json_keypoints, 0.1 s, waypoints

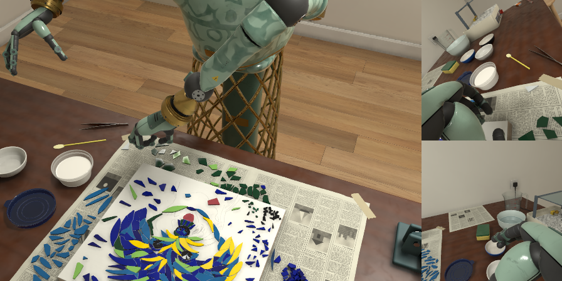R 407 -278 233, 48 57 -66, 74 -67 -3, 81, tips 13 -10 103, 18 89 104, 3 90 105. L 386 -41 70, -14 -9 -99, -59 81 1, 14, tips 15 -21 90, 15 -58 92, 6 -37 62. Camera 954 335 725, -67 -28 -69, -39 92 0
{"right": {"points": [349.0, -346.3, 312.6, 369.7, -244.4, 234.5, 444.4, -311.7, 231.2], "thumb": [12.6, -10.3, 103.3], "index": [17.8, 89.0, 104.3], "middle": [3.4, 89.6, 105.3]}, "left": {"points": [402.7, -30.1, 188.6, 376.5, -27.2, 70.3, 396.4, -54.8, 70.1], "thumb": [14.5, -20.9, 90.3], "index": [14.6, -58.4, 91.7], "middle": [5.5, -36.7, 61.9]}}

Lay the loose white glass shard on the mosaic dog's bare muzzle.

{"right": {"points": [348.4, -345.6, 311.7, 369.6, -243.9, 233.4, 444.2, -311.4, 230.5]}, "left": {"points": [392.3, -59.0, 188.1, 372.9, -48.8, 68.9, 386.4, -80.1, 68.9], "thumb": [14.5, -20.6, 91.2], "middle": [5.5, -36.7, 61.5]}}
